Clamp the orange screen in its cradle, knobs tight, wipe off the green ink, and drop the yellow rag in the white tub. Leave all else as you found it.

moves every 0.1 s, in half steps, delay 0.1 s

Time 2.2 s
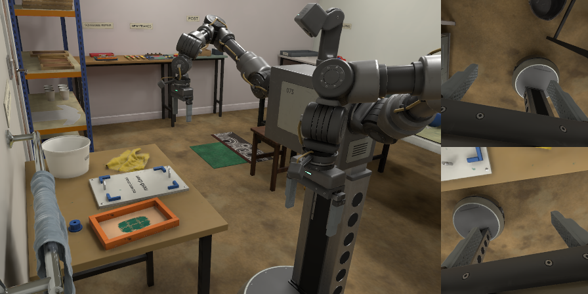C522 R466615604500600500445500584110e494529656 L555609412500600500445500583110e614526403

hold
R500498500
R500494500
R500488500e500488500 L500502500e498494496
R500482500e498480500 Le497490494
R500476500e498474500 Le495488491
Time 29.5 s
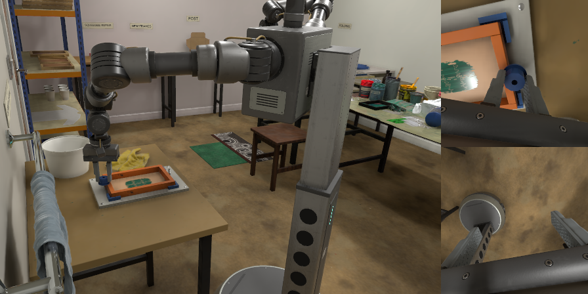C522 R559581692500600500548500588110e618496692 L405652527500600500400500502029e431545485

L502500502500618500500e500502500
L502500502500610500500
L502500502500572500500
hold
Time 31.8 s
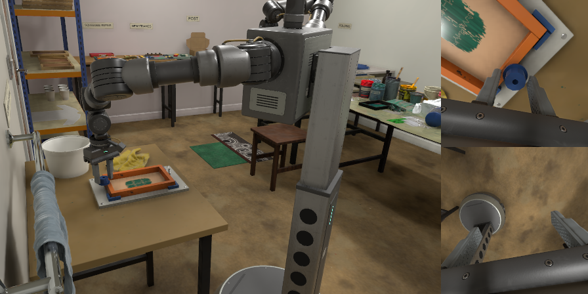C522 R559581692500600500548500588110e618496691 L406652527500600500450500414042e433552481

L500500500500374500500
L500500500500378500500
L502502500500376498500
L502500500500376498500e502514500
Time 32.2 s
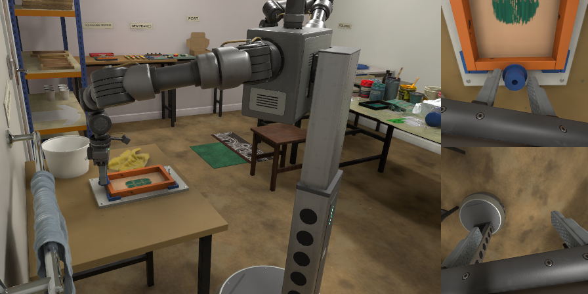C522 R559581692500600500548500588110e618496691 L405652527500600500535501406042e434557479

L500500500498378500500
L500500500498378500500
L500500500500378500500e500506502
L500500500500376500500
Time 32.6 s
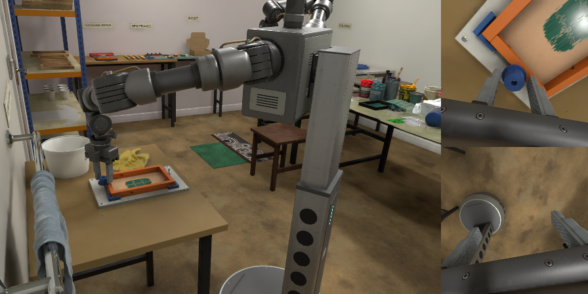C522 R559581692500600500548500588110e618496691 L406652527500600500594500467042e435561479

L500500500500376500500e498492502
L502500498500378500500
L500498500500378500500e498494502
L500500500500378500500
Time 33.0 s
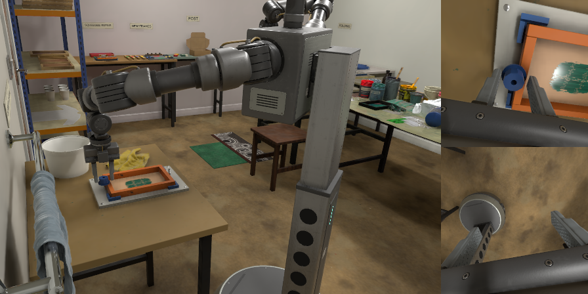C522 R559581692500600500548500588110e618496691 L406652527500600500586500551042e434560479

L498500502500376500500e500498502
L500502500500376500500e500498500
L500500500500384500500
L502500498500426500500
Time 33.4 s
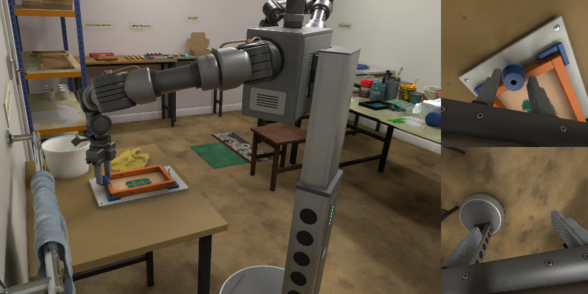C522 R559581692500600500548500588110e618496691 L405652527500600500516500599042e434560479

L500498498500470500500
L500498500
hold
hold
L500500500500510500460
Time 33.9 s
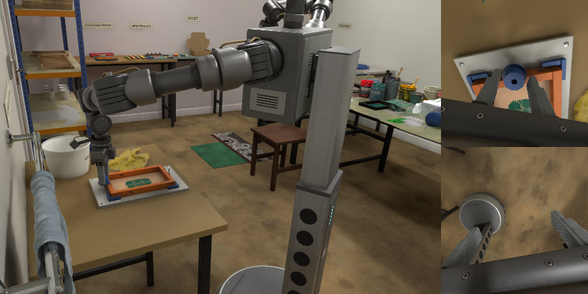C522 R559581692500600500548500588110e618496691 L406652527500600500493500600042e435561479

L500500500500522500460
L500500500500546500460
L500500502502572500500
L500500502500598500500e496482504
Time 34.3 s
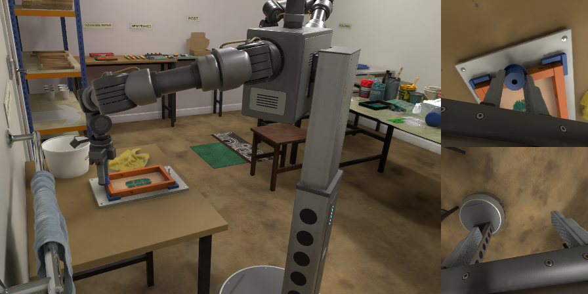C522 R559581692500600500548500588110e618496691 L406652527500600500510500600029e435561479

L500500502500616500500
L500500502502624500500
L500500502500626500500
L500500502500626500500e495478508
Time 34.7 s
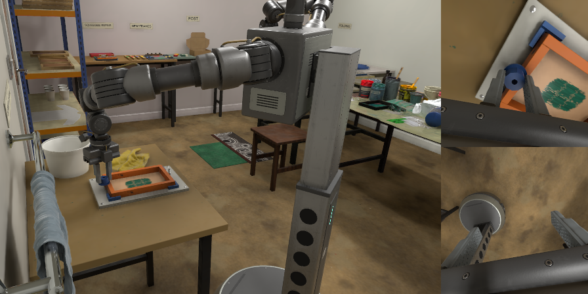C522 R559581692500600500548500588110e618496691 L406652527500600500577500564029e434558480

L502500502500626500500
L502500502500626500500
L502500502500626498500e495474512
L502500502500628500500
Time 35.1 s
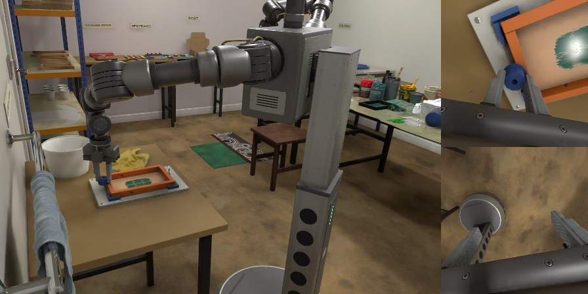C522 R559581692500600500548500588110e618496691 L405652526500600500598500481029e433553481

L502500502500630500500
L502500502500626500500
L502500502500628500500
L502500502500626500500e497476514
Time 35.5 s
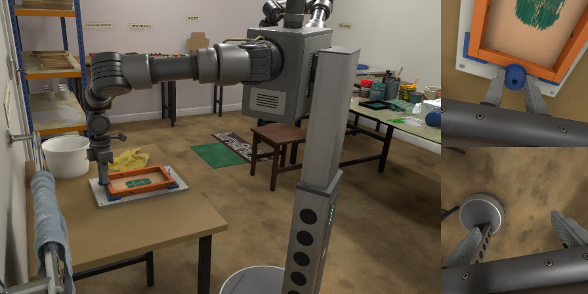C522 R559581692500600500548500588110e618496691 L405652527500600500546500411029e432549483

L502500502500626500500
L502500502500626500500e497488510
L502500502500628500500e500498502
L502500500500624500500
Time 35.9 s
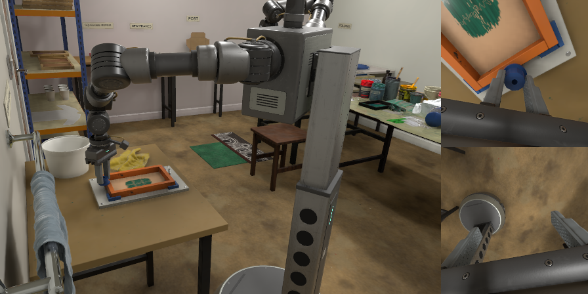C522 R559581692500600500548500588110e618496691 L405652527500600500459500409029e431545485

L502500500500626500500e500500500
L502500500500628500500
L502500500500626500500e500504498
L502500500500626500500e500502500
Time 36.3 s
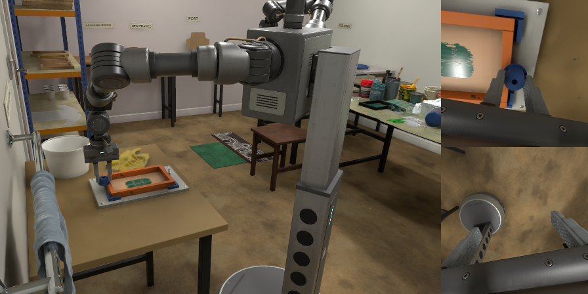C522 R559581692500600500548500587110e618496691 L405652527500600500403500475029e431544486

L502500500500626500500e500502500
L502500500500626500500
L500500500500618500500
L500500500500578500500
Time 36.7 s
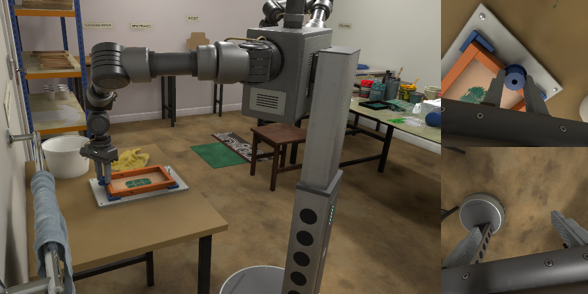C522 R559581692500600500548500588110e618496691 L406652527500600500420500560029e431544486

hold
hold
L500500500500500500500
hold
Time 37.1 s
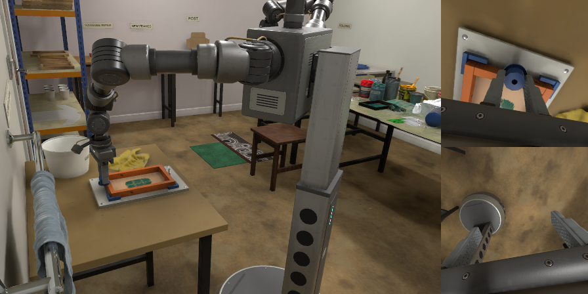C522 R559581692500600500548500588110e618496691 L406652527500600500445500583029e431542487

L500500500500496500513
L500500500500486500500
L500500500500466500500
L500500500500442500500
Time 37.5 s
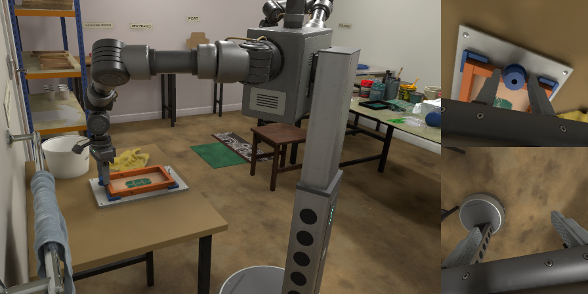C522 R559581692500600500548500588110e618496691 L406652527500600500439500579042e431543487

L500500500500414500500
L500500500500392500500
L500500498500380500500
L500500500500376500500
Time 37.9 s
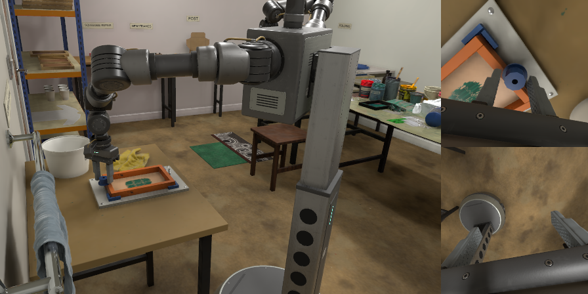C522 R559581692500600500548500588110e618496691 L406652527500600500404500527042e431546485

L500500500500374500500
L500500500500374500500
L500500500500372500500e503518492
L500500500500374500500
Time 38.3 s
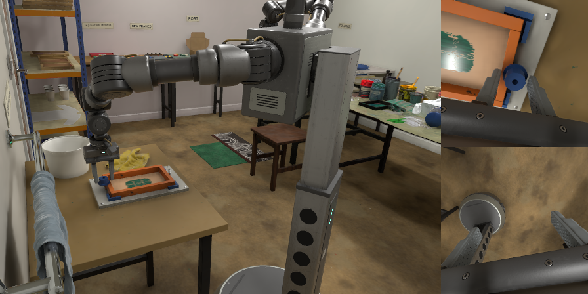C522 R559581692500600500548500588110e618496691 L406652527500600500418500442042e432551482

L500500500500374500500
L500500500500372500500
L500500498498374500500
L500500500498374500500
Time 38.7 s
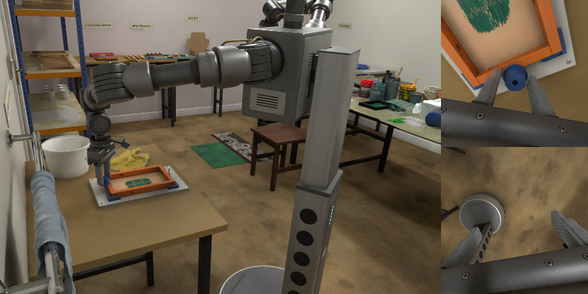C522 R559581692500600500548500588110e618496691 L405652527500600500494500400042e433555480

L500500500500374500500e502514498
L502500500500374500500
L500500500500374500500
L500500500500374500500
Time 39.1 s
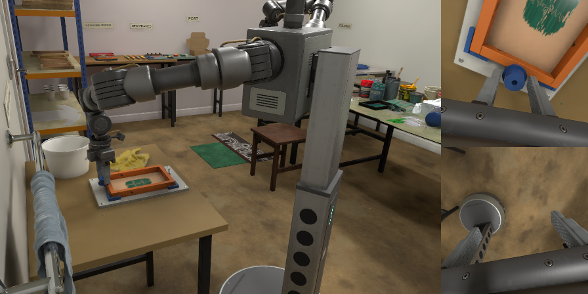C522 R559581692500600500548500588110e618496691 L406652527500600500574500433042e434559480

L500500500500374500500e502506498
L500500500500374500500
L500500500500376500500e498494502
L502500500500376500500
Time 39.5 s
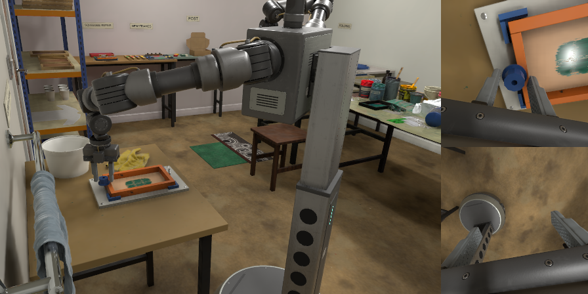C522 R559581692500600500548500588110e618496691 L405652527500600500599500516042e435561479

L500498500500372500500e498494502
L500500500500372498500
L500500500500374500500e502506500
L502502500500376500500
